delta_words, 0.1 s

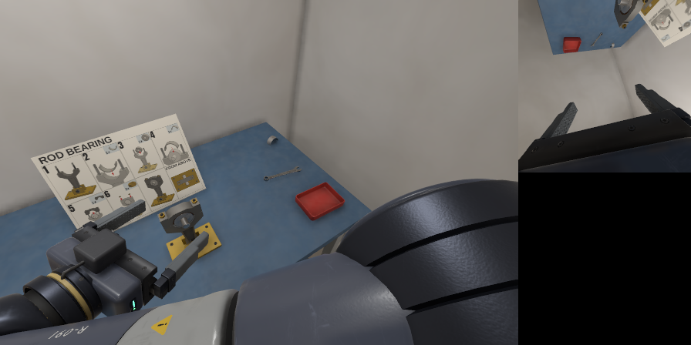R -136 295 184, 40 33 85, -90 -5 44, 110. Base. Head 3 45. Camera 692, 0 71 70, 100 0 0

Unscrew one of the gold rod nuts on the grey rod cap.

R tipaway 0 B500500500 E498500
